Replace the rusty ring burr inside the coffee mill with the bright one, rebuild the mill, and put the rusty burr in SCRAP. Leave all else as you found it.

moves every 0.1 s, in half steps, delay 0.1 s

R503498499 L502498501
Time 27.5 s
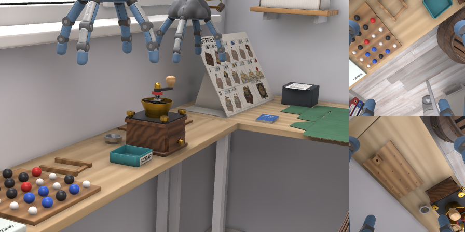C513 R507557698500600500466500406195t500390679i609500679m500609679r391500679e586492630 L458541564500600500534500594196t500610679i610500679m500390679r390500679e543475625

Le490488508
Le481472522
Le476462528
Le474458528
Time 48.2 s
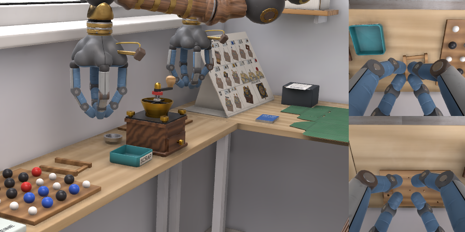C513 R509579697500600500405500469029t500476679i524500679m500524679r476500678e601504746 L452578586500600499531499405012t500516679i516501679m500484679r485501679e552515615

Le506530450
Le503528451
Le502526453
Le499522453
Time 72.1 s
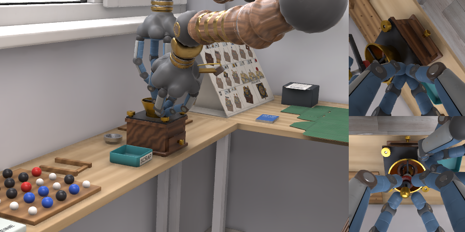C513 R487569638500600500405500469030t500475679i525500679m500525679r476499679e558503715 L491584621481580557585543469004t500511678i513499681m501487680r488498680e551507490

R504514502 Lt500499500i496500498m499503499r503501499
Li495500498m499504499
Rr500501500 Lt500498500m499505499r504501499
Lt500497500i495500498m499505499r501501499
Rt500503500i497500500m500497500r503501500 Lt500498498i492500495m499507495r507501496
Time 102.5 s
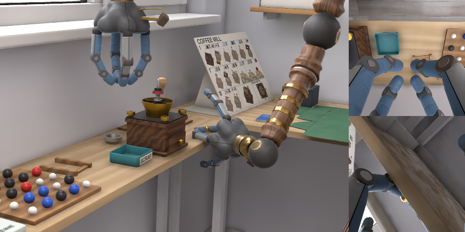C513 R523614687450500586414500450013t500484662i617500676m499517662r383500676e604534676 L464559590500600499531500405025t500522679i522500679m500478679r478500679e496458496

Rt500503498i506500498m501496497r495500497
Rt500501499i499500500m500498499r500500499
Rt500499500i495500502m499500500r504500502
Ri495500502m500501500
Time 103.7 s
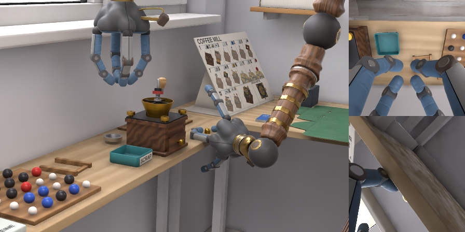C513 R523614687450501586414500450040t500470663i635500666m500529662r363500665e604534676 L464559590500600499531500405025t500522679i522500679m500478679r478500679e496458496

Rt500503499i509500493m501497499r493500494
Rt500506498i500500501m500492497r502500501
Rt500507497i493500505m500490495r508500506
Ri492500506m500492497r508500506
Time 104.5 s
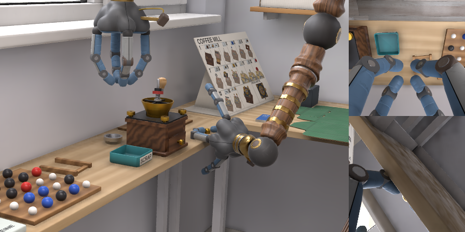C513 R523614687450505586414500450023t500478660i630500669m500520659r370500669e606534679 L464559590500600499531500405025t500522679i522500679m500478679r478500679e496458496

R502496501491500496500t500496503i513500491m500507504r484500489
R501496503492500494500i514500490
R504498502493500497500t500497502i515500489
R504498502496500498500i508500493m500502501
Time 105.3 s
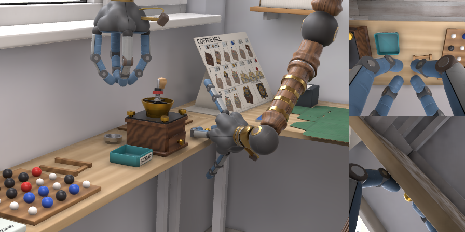C513 R523614687450513586414500449034t500473663i646500657m500527663r354500658e606533686 L464559590500600499531500405025t500522679i522500679m500478679r478500679e496458496

R501496503482500492500e490490550
R503494503466500482500
R505494504460502477500
R503490503458502476500
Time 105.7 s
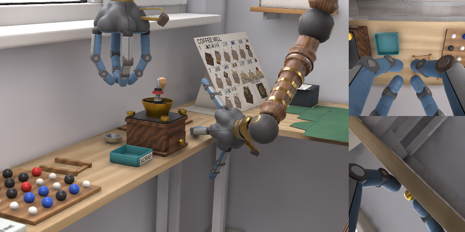C513 R524614687452532582414500449034t500473663i646500657m500527663r354500658e605530702 L464559590500600499531500405025t500522679i522500679m500478679r478500679e496458496

R501488503456500475500
R501488503456500475500
R501488503456500475500
R498484504454500475500
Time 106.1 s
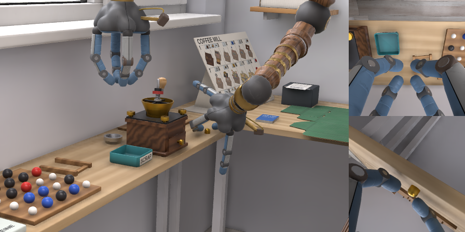C513 R524612687463569563414500449034t500473663i646500657m500527663r354500658e608524719 L464559590500600499531500405025t500522679i522500679m500478679r478500679e496458496

R498480504454500475500
R500478504454500475500
R500478504454502475500
R497474505454502475500
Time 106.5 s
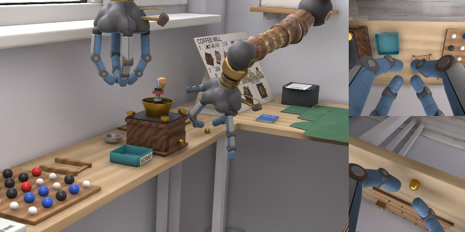C513 R525609686480592535414501450034t500473663i646500657m500527663r354500658e613519730 L464559590500600499531500405025t500522679i522500679m500478679r478500679e496458496

R497468505456500475500
R498464504455500477500
R498468504457500478500
R498480504475500486500
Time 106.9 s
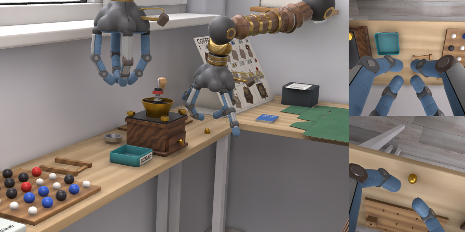C513 R525602685498600504414500450034t500473663i646500657m500527663r354500658e615515735 L464559590500600499531500405025t500522679i522500679m500478679r478500679e496458496

R499492502491500496500
hold
R502500501
R499494497502504501500t500497500m500503500
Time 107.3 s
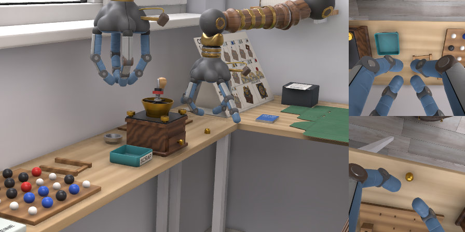C513 R525602685500600500414500449034t500473663i646500657m500527663r354500658e615515735 L464559590500600499531499405025t500522679i522500679m500478679r478500679e496458496

R482472487502518501500t500492502m500509503
R462450473500532500500t500489507m500514510e475528453
R451436464500534500500t500488510m500512510
R446428460500532500500
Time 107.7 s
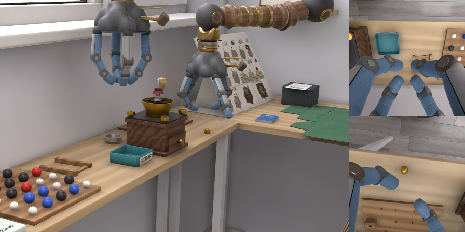C513 R517592680500600500405500467057t500463669i646500657m500539671r354500658e610520727 L464559590500600499531499405025t500522679i522500679m500478679r478500679e496458496

R444426459502532501500t500495505m500503503
R444428459502532501500t500498501
R443432461501530503500t500499501e426496470
R443434461499530502500t500500499e411474501
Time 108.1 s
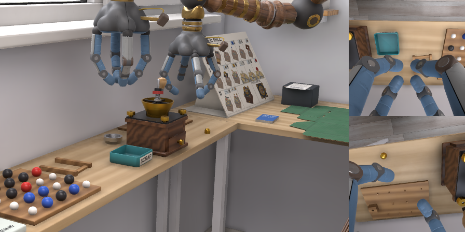C513 R504576671501600500400501492064t500458674i646500657m500542674r354500658e596522717 L464559590500600499531499405025t500522679i522500679m500478679r478500679e496458496

R442432460499532502500e407466501
R442434460499534502500e415472485
R449452463499534502500
R461472471501532503500
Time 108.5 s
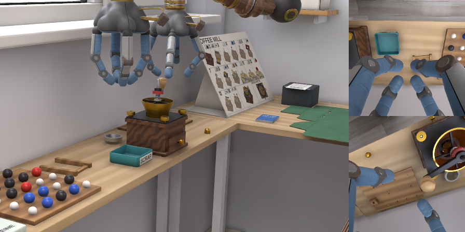C513 R492564663501600500401501515064t500458673i646500657m500542674r354500658e578516715 L464559590500600499531499405025t500522679i522500679m500478679r478500679e496458496

R479488484501520503500
hold
hold
hold
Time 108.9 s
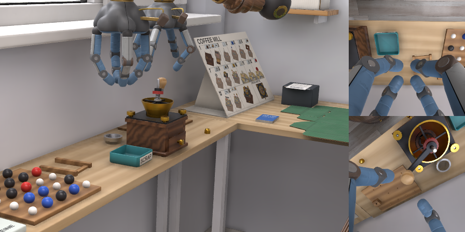C513 R488561660500600500404500527064t500458673i646500657m500542674r354500658e575515712 L464559590500600499531500405025t500522679i522500679m500478679r478500679e496458496

hold
hold
Rt500497502i498500502m500503501r501500501
Rt500481508i490500508m500519507r510500508
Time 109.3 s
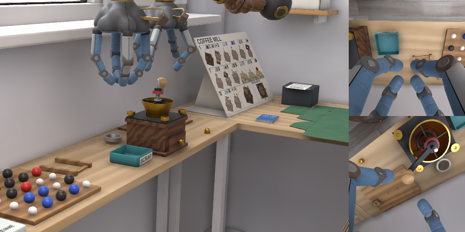C513 R488562660500600500404500527065t500458673i646500657m500542674r354500658e575516712 L464559590500600499531500405025t500522679i522500679m500478679r478500679e496458496

Rt500457510i477500516m500543509r523500515
Rt500441504i469500518m500553505r531500518
R502498501t500451498i473500514m500551498r527500514
Rt500473496i483500508
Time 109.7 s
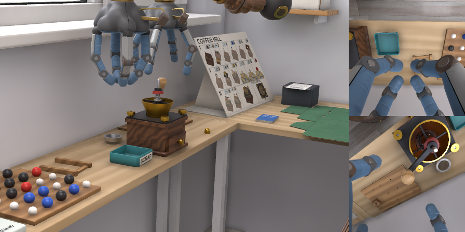C513 R488562660500600500404500527159t500408683i621500674m500587683r379500674e575515712 L464559590500600499531500405025t500522679i522500679m500478679r478500679e496458496

Rt500489497
hold
hold
R505494504481500502500t500507500i497500500m500497500r503500500
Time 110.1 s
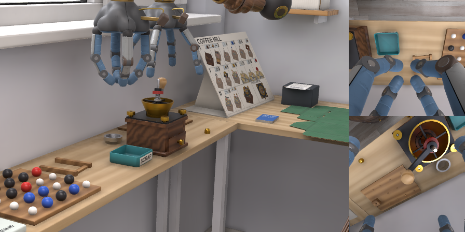C513 R488561660500600500404500527195t500390679i610500679m500610679r390500679e575515712 L464559590500600499531500405025t500522679i522500679m500478679r478500679e496458496

R505488509464500506500t500514500i492500500m500491500r509500500
R505490509474500503500i488500500m500488500r512500500
Rt500509500i489500500m500488500r511500500
Rt500505500i489500500m500489500r511500500
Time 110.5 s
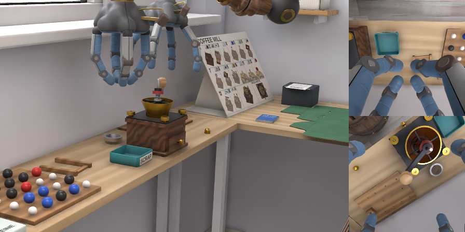C513 R488560660498599483404503526174t500404679i598500679m500598679r402500679e581519713 L464559590500600499531500405025t500522679i522500679m500478679r478500679e496458496

Rt500505500i489500500m500488500r511500500
Rt500504500i489500500m500488500r511500500
Rt500505500i489500500m500488500r511500500
Rt500507500i489500500m500488500r511500500
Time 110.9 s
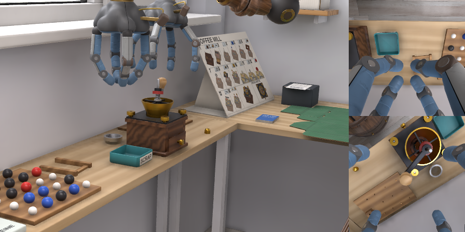C513 R488560660498599484404503526157t500409679i587500679m500585679r413500679e581519713 L464559590500600499531500405025t500522679i522500679m500478679r478500679e496458496

Rt500508500i489500500m500488500r511500500
Rt500509500i489500500m500488500r511500500
Rt500509500i489500500m500488500r511500500
Rt500509500i488500500m500488500r512500500
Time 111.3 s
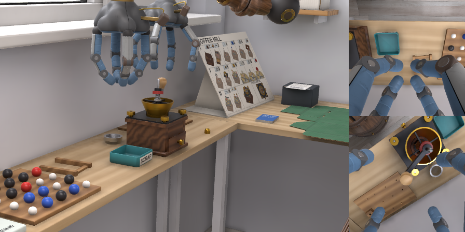C513 R488560660498599484404503526133t500419679i574500679m500571679r426500679e581519713 L464559590500600499531500405025t500522679i522500679m500478679r478500679e496458496

Rt500509500i488500500m500488500r512500500
Rt500509500i488500500m500488500r512500500
Rt500511500i488500500m500488500r512500500
Rt500512500i487500500m500488500r513500500
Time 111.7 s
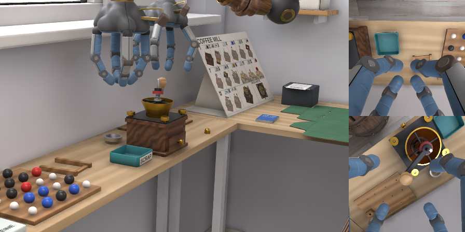C513 R488560660498599484404503526105t500432679i559500679m500556679r441500679e581519713 L464559590500600499531500405025t500522679i522500679m500478679r478500679e496458496

Rt500512500i487500500m500488500r513500500
Rt500512500i487500500m500488500r513500500
Rt500512500i487500500m500488500r513500500
Rt500513500i487500500m500487500r513500500
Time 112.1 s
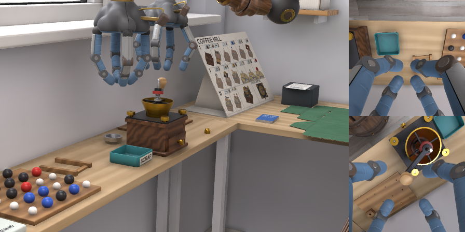C513 R488560660498599484404503526076t500447679i544500679m500542679r456500679e581519713 L464559590500600499531500405025t500522679i522500679m500478679r478500679e496458496

R505498503t500513500i488500500m500494500r512500500
Rt500513500i494500500m500494500r506500500
Rt500513499i496500499r504500499
R503500499t500502499i494500498m500493498r506500498
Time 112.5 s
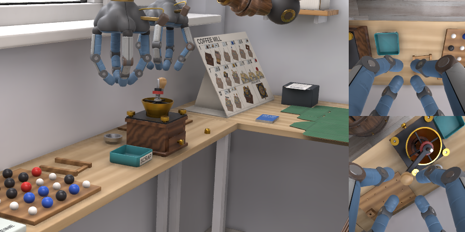C513 R488560660498599484404503526051t500463679i533500679m500534679r467500679e582519713 L464559590500600499531500405025t500522679i522500679m500478679r478500679e496458496

Rt500503498i490500496m500490496r510500496
Rt500503500i499500500m500499500r501500500
Rt500504499i499500499m500498499r501500499
Rt500505499i497500499m500496499r503500499
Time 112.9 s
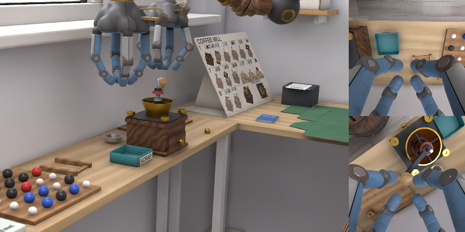C513 R488560660498599484404503526042t500466678i528500677m500528677r472500677e582519713 L464559590500600499531500405025t500522679i522500679m500478679r478500679e496458496

R502508501499502502500t500500501i503500501m500503501r497500501
R503528499t500499501i501500501m500501501r499500501
R504538495500502500500t500502499i498500499m500498499r502500499
R503532495t500501500i503500501m500503501r497500501e502502496
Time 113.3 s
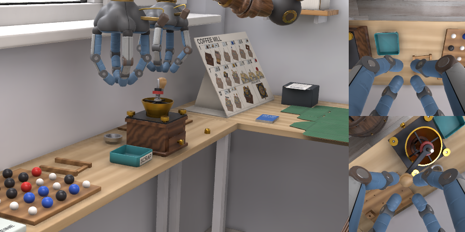C513 R488565659498599483404503528041t500468678i529500678m500528678r471500678e584520711 L464559590500600499531500405025t500522679i522500679m500478679r478500679e496458496

R502526496t500500501
R501524498
R503518497
hold
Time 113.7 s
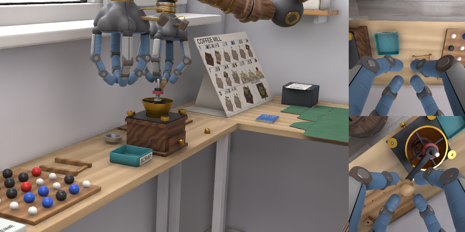C513 R488571658498599484404503528043t500468679i531500678m500531679r469500678e584521710 L464559590500600499531500405025t500522679i522500679m500478679r478500679e496458496

hold
hold
hold
Rt500505500i496500500m500496500r504500500
hold
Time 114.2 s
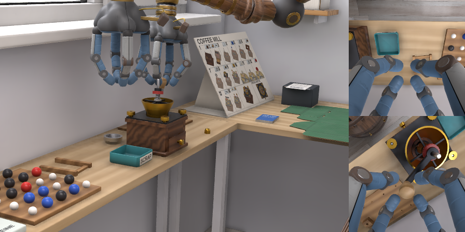C513 R488571658498599484404502528040t500470679i530500679m500530679r470500679e585521710 L464559590500600499531500405025t500522679i522500679m500478679r478500679e496458496

Rt500505500i495500500m500495500r505500500
Rt500505500i495500500m500495500r505500500
Rt500505500i495500500m500495500r505500500
Rt500505500i495500500m500495500r505500500
